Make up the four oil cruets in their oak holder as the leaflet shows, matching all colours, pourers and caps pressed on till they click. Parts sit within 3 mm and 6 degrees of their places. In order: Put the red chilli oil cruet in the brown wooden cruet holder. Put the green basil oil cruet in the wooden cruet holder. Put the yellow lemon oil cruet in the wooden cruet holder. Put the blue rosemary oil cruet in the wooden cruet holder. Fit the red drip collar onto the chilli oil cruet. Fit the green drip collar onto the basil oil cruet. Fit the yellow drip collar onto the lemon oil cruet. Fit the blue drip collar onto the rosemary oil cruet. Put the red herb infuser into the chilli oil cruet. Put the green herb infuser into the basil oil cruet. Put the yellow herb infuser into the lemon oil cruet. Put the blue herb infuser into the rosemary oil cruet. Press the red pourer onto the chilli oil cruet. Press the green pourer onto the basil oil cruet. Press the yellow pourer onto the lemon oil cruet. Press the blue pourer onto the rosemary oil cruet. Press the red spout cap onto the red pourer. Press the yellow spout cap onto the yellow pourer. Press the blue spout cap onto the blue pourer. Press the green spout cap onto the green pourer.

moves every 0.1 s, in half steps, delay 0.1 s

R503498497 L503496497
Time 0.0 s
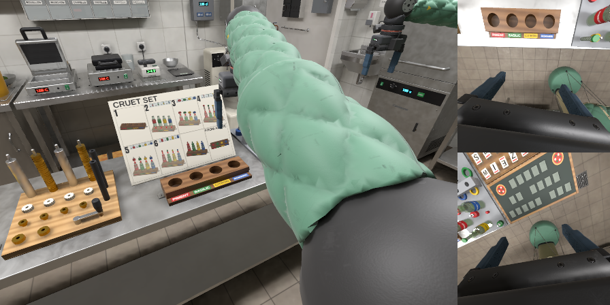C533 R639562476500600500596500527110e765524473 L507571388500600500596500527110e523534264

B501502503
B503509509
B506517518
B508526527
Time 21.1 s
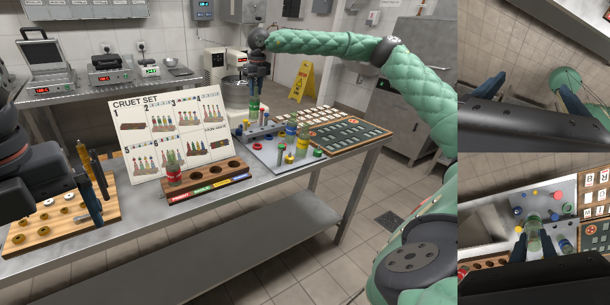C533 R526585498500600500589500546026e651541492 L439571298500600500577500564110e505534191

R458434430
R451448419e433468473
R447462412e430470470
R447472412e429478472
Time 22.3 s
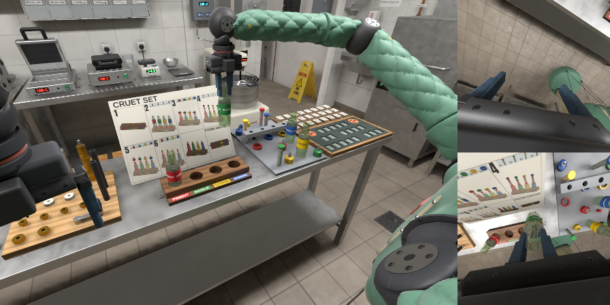C533 R491574444500600500589499546026e613529474 L439571298500600500577500564110e505534191

R447532412e420514461
R450536415e421516459
R451540416e420520458
R453546421e422524458
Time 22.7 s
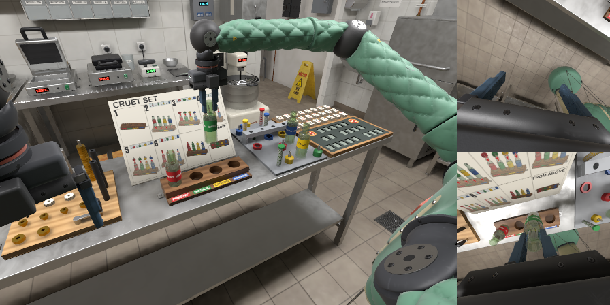C533 R480582426501600500589499546026e598531466 L439571298500600500577500564110e505534191

R458550430
R465552443
R479548463
R490542478
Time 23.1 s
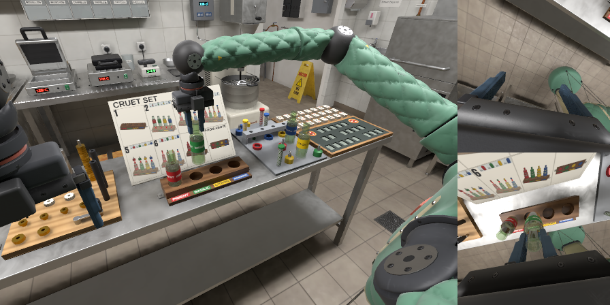C533 R471593412500600500589500546026e588536460 L439571298500600500577500564110e505534191

R500530492
R503518497
R503506500
hold
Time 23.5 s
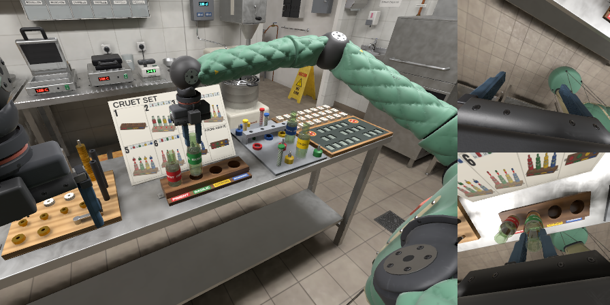C533 R470600411500600500589500546026e587539461 L439571298500600500577500564110e505534191

hold
hold
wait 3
R506494500
hold
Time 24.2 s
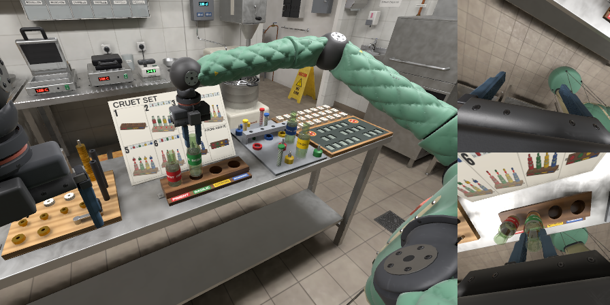C533 R470600411500600500589500546026e587539461 L439571298500600500577500564110e505534191

hold
hold
R503504500
R501512499
R500518500
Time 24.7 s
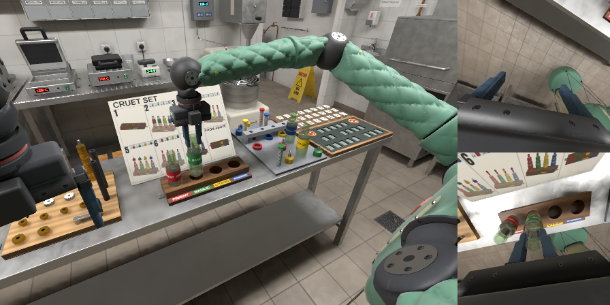C533 R470601411500600500589500546026e586539461 L439571298500600500577500564110e505534191

R501518501e486512495
R503514500
R504508498
hold
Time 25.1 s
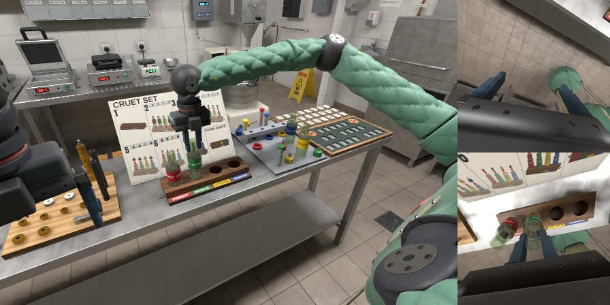C533 R470605410500600500589500546026e586540461 L439571298500600500577500564110e505534191

hold
hold
R503510500
R503522500
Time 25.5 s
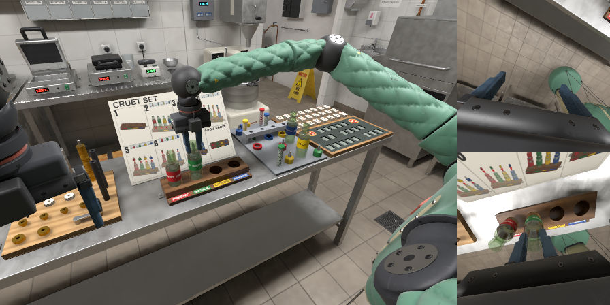C533 R470606410500600500589500546026e586541462 L439571298500600500577500564110e505534191

R503522500
R503514500500500500515
hold
hold
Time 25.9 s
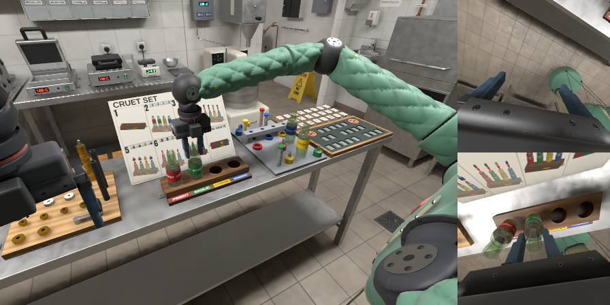C533 R470611411500600500589500546041e585543462 L439571298500600500577500564110e505534191

hold
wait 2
R503484500
R503468500
R506450500
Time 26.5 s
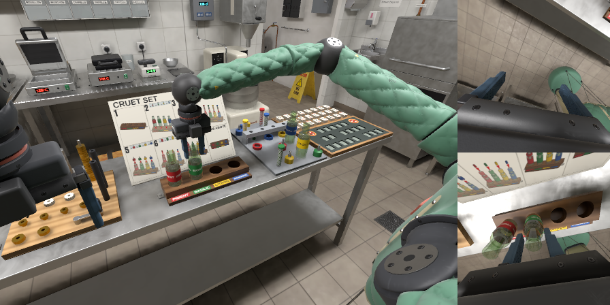C533 R470609411500600500589500546041e586542462 L439571298500600500577500564110e505534191

R511438502
R532436512e520474502
R558440522e541472517
R581448532e561476533
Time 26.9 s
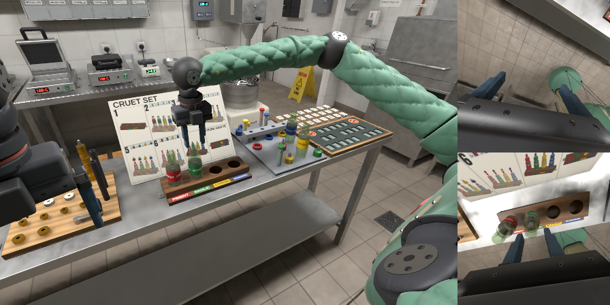C533 R474597412500600500589500546041e593535464 L439571298500600500577500564110e505534191

R594458536e570482541
R601466539e579486544
R601472539e580490542
R604478539e585496543
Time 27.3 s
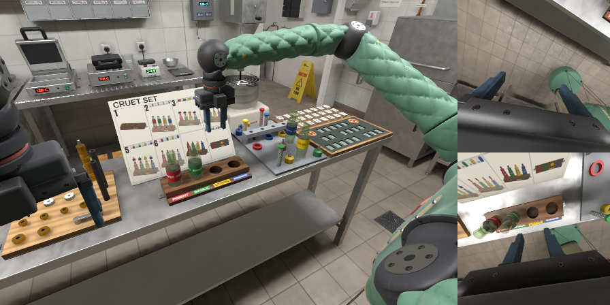C533 R493589420500600500589500546041e611530474 L439571298500600500577500564110e505534191

R603480538e585498540
R603484538e587502537
R604488539e588506536
R604490539e591508533
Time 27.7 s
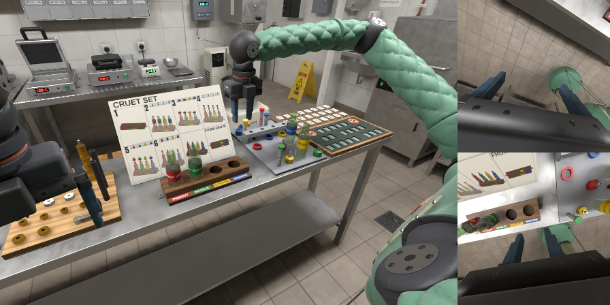C533 R514586428500600500589500546041e633530482 L439571298500600500577500564110e505534191

R604492539e591510530
R607494539e595516528
R606496541e596516524
R603502541e596522521
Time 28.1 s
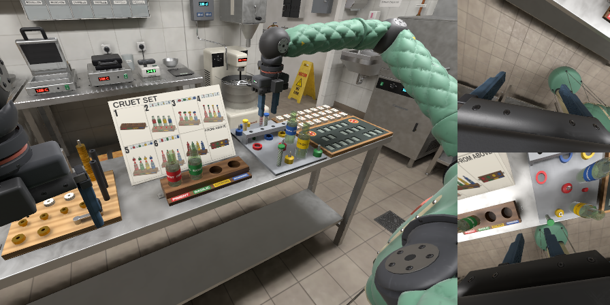C533 R536584436500600500589500546041e655532488 L439571298500600500577500564110e505534191

R606504541e600526520
R604510539e599530515
R601514539e598534513
R590524534e587538511
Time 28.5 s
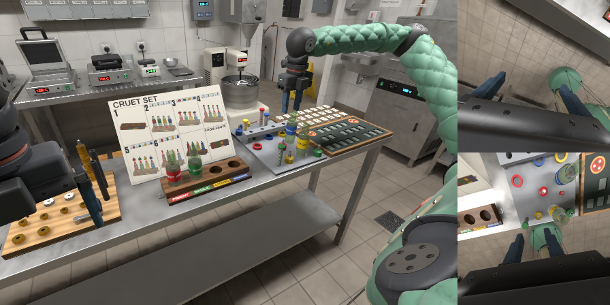C533 R558586445500600500589500546041e678537491 L439571298500600500577500564110e505535191

R578530529e577538510
R553536518e549532509
R532538509e523526507
R514532505e507518507
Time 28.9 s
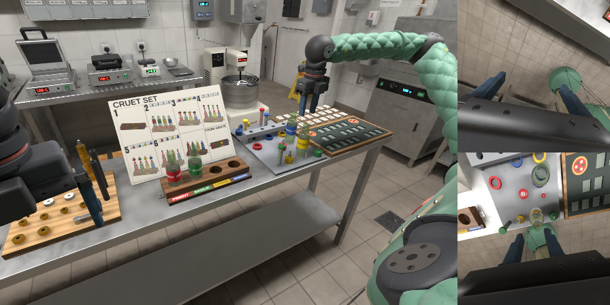C533 R571593450500600500589500546041e691544493 L439571298500600500577500564110e504535191

R506520502
R503508500
hold
hold
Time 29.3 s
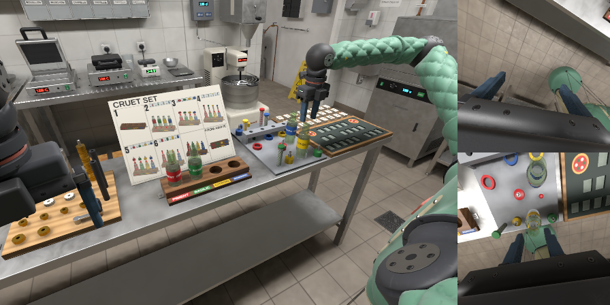C533 R572597451500600500589500546041e691545493 L439571298500600500577500564110e504534191

hold
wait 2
R503500500
hold
hold
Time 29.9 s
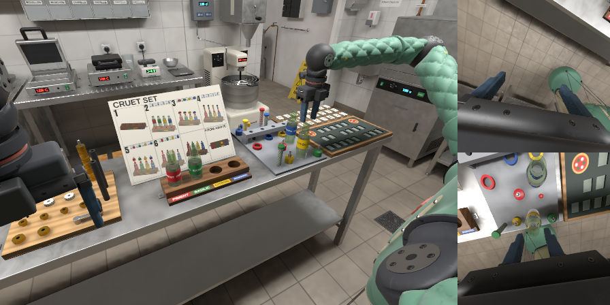C533 R572598451500600500589500546041e691546493 L439571298500600500577500564110e504534191

R503498500
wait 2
R503518500
R503540500
R503550500
R501544501e495518509
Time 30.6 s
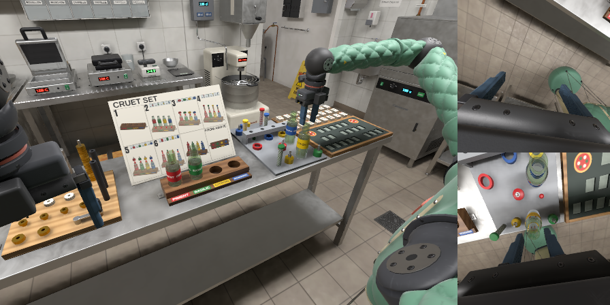C533 R572603451501600500589499546041e690549494 L439571298500600500577500564110e504534191

R501532499e495510506
R503516500
hold
hold
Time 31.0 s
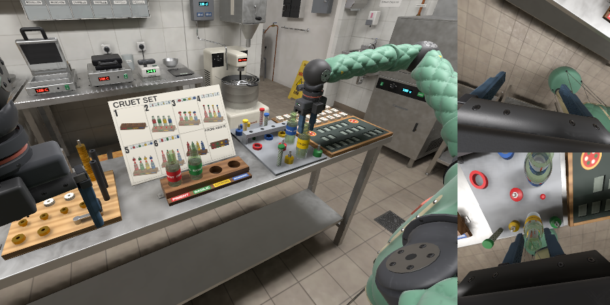C533 R572610451501600500589500546041e690550495 L439571298500600500577500564110e505534191

R503498500499502501460
hold
hold
hold
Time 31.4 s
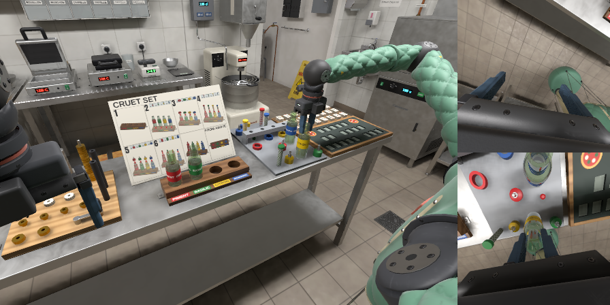C533 R572610451500600499589500545027e691551495 L439571298500600500577500564110e504534191

hold
hold
R501482499
R500464497
R493436496
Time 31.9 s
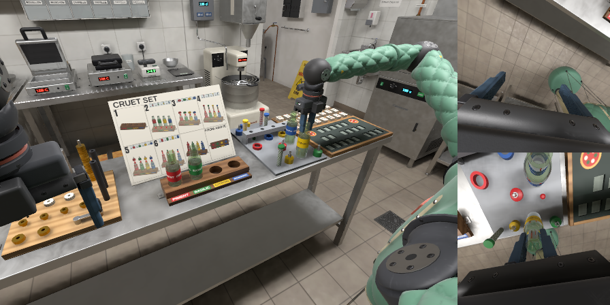C533 R572606451500600499589500545027e690550495 L439571298500600500577500564110e504534191

R483414493e472458489
R461402484e450446487
R441408477e427444486
R422428471e407452487
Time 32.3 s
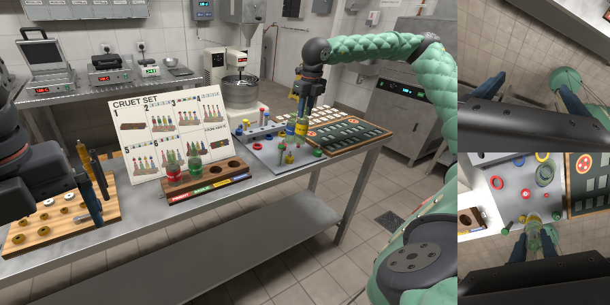C533 R564588448500600499589500545027e682539492 L439571298500600500577500564110e505534191

R412444467e396456485
R402458463e384462483
R400472462e383472481
R400484462e383480479
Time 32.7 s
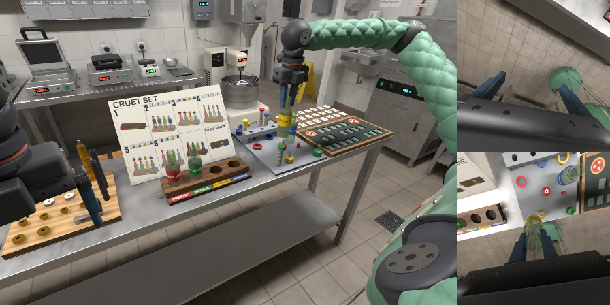C533 R543580440501600499589500545027e660531488 L438571298500600500577500564110e504534191

R399492461e382486476
R399502461e382492473
R396508461e381498472
R396516461e382504467
